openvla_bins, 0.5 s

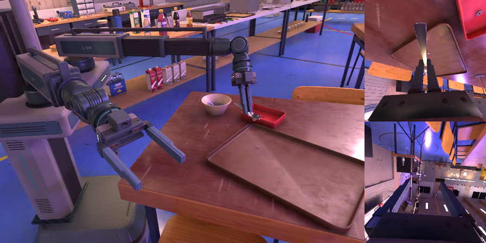R -40 77 414, 67 48 -57, 74 -37 56, 80. L 233 -36 887, 10 99 -10, 97 -7 24, 8. Camera 1276, -6 -87 -49

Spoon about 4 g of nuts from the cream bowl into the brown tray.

128 128 128 128 128 128 255 131 148 135 175 124 128 0
